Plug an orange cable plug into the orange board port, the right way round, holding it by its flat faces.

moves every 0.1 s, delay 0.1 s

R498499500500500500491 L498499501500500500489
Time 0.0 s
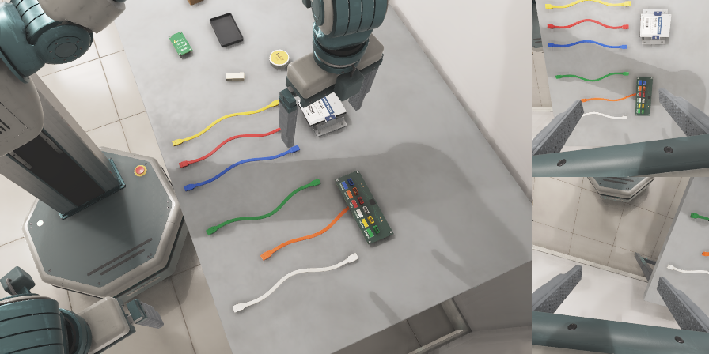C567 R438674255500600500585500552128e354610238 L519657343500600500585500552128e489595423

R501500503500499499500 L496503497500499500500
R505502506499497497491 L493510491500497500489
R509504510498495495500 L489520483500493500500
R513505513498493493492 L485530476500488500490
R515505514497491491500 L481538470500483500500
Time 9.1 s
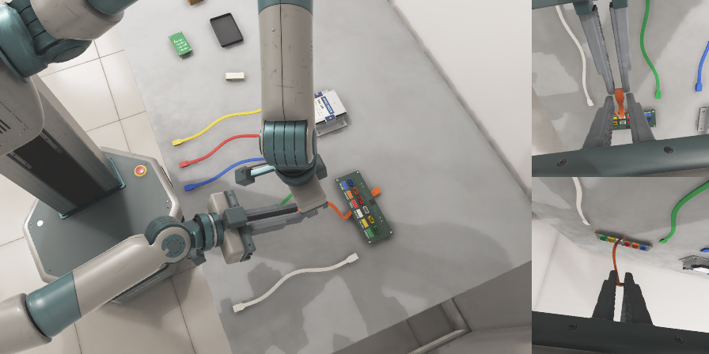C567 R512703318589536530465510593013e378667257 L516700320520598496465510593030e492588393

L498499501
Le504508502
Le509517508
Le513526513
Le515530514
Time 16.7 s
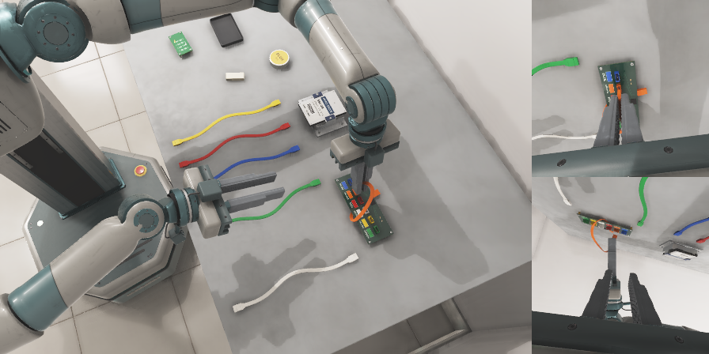C567 R501694330588532535460512591028e375668253 L547721337510597476592500539005e498657428

L499506501
L499506501
L498506500
L498505500
L499507501
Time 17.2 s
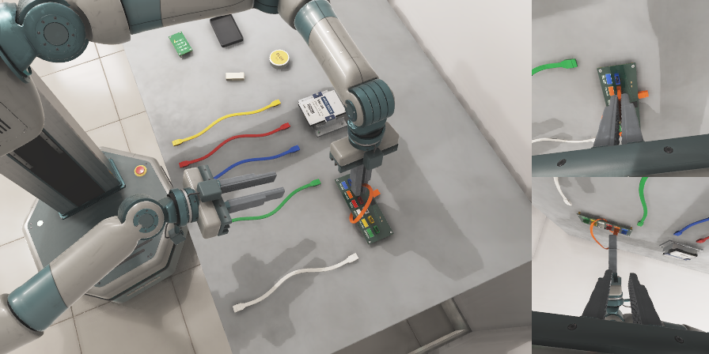C567 R501694330588532535460512591028e375668253 L547723337510597476592500539005e498657427

L499508501
L499510501
L499511501
hold
L499510501
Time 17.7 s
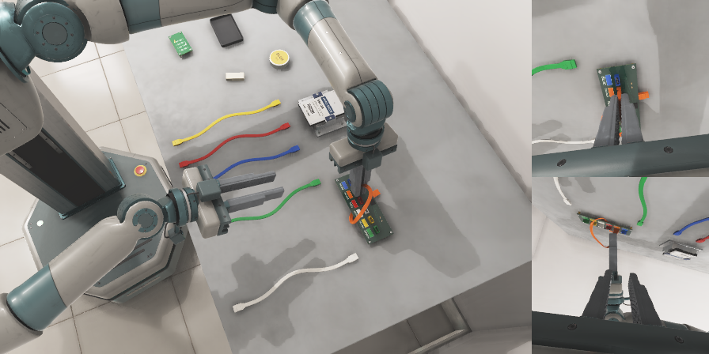C567 R501694330588532535460513591028e375668253 L547724337510596476592500539005e498658427

hold
hold
L499502501
L499498501
L499497501
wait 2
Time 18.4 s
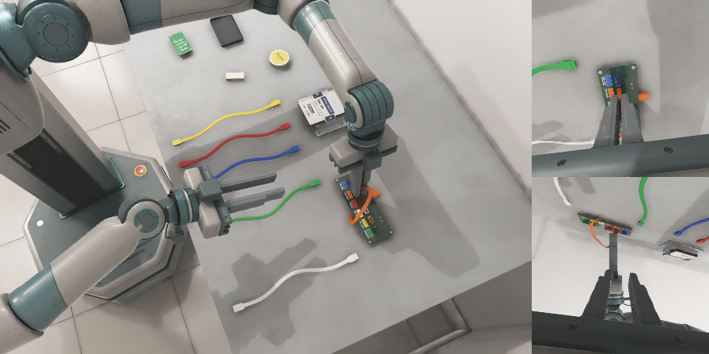C567 R501694330588532535460512591028e375668253 L547724337510597476592500539005e498658427

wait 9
L499496501
L499495501
hold
hold
hold
hold
hold
L499495501500500499515
hold
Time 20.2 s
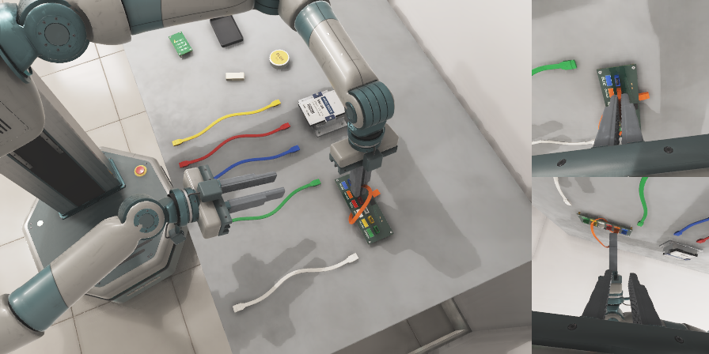C567 R501694330588532535460512591028e375668253 L548724337510597476592500539017e498658427

hold
hold
L498496501
L497488504
L495476508
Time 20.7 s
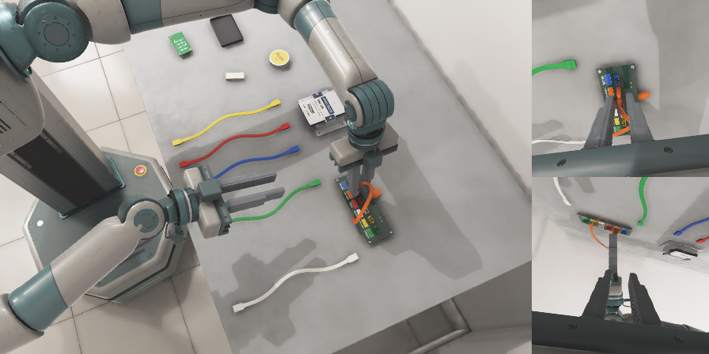C567 R501694330588532535460512591028e375668253 L548722338510597476592500539020e498657428

L493465512
L492456515
L492451517
L491450518
L491452517
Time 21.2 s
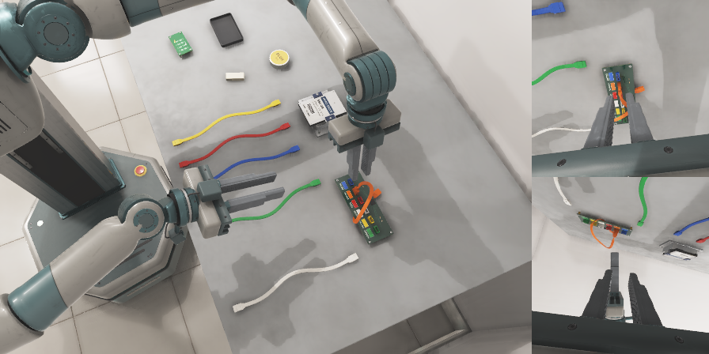C567 R501694330588532535460512591028e375668253 L545706343511597476592499539020e496644434

L492459515
L493469513
L495479509
hold
L498494502
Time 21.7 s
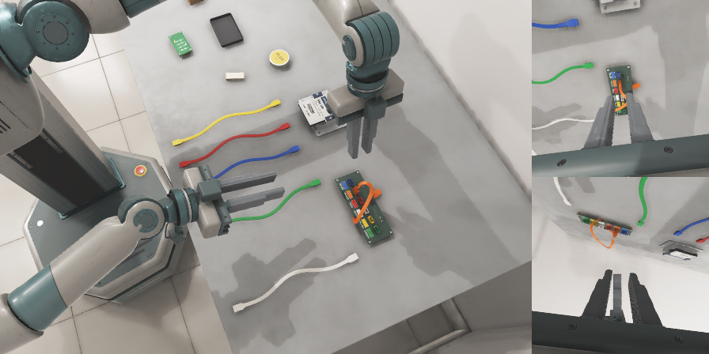C567 R501694330588532535460512591028e375668253 L543694348511597476592499539020e494635438

hold
hold
hold
hold
hold
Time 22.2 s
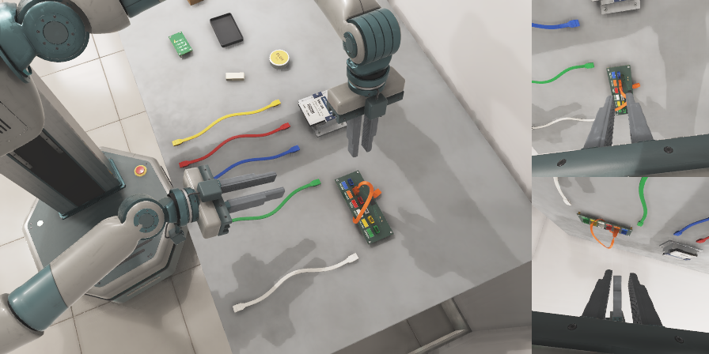C567 R501694330588532535460512591028e375668253 L543693348510597476592500539020e494635438

hold
hold
hold
hold
hold
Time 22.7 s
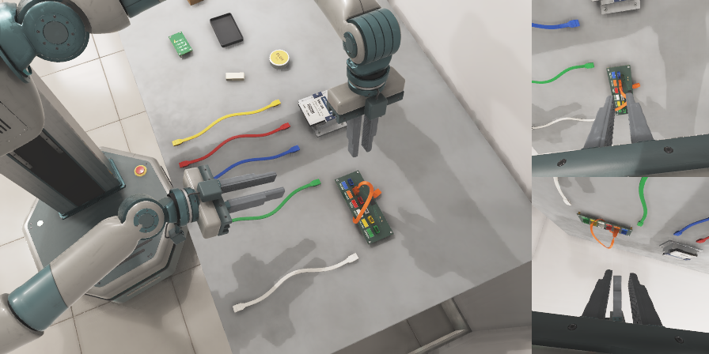C567 R501694330588532535460512591028e375668253 L543693348510597476592500539020e494635438

done
